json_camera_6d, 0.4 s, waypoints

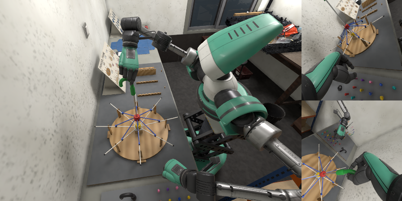R -87 -86 619, -21 69 70, 14 73 -67, 4, tips 15 33 124, 16 58 125, 7 45 63, -10 43 56, -22 42 51. L 98 312 600, 2 69 73, 67 53 -52, 4, tips 15 -33 125, 15 -61 126, 7 -44 74, -10 -40 66, -21 -39 60. Base. Camera 826, -2 -69 -73
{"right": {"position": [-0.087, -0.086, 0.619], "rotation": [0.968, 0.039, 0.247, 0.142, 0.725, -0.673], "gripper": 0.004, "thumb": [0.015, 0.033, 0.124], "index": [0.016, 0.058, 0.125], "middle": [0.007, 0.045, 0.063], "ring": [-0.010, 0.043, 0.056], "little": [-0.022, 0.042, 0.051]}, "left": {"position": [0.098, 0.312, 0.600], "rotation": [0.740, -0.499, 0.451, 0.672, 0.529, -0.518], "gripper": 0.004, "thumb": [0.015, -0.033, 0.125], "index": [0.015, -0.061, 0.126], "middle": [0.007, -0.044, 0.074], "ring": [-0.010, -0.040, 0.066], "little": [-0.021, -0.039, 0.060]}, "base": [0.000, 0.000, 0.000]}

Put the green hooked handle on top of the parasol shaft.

{"right": {"position": [-0.087, -0.081, 0.624], "rotation": [0.976, 0.110, 0.188, 0.047, 0.736, -0.675], "gripper": 0.000, "thumb": [0.017, 0.045, 0.120], "index": [0.018, 0.046, 0.121], "middle": [0.007, 0.045, 0.062], "ring": [-0.010, 0.043, 0.056], "little": [-0.022, 0.042, 0.051]}, "left": {"position": [0.098, 0.312, 0.600], "rotation": [0.740, -0.499, 0.451, 0.672, 0.529, -0.518], "gripper": 0.004, "thumb": [0.015, -0.033, 0.125], "index": [0.015, -0.061, 0.126], "middle": [0.007, -0.044, 0.073], "ring": [-0.010, -0.040, 0.066], "little": [-0.021, -0.039, 0.059]}, "base": [0.000, 0.000, 0.000]}
